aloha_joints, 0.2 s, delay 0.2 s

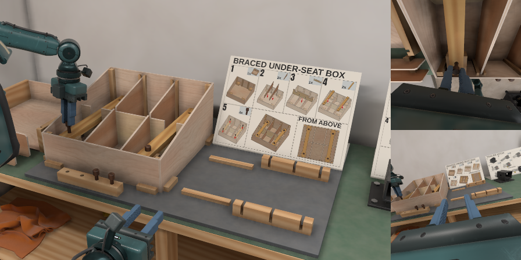R joints 18 51 -61 125 -76 -10 -65, 384 -29 182, 58 82 0, 82 -58 0, 40. L joints 73 114 -91 114 95 -79 38, 205 524 149, -12 -9 -99, 64 -77 -1, 16. Torso joints 501. Base. Camera 331 -756 723, 18 88 -44, 98 -20 1
[1.280, 1.996, -1.596, 1.988, 1.650, -1.377, 0.670, 0.15, 0.306, 0.896, -1.068, 2.176, -1.327, -0.175, -1.129, 0.36, 0.501, 0.000, 0.000, 0.000]

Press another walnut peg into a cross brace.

[1.249, 1.955, -1.672, 1.957, 1.623, -1.276, 0.671, 0.00, 0.315, 0.896, -1.077, 2.175, -1.311, -0.179, -1.142, 0.36, 0.501, 0.000, 0.000, 0.000]
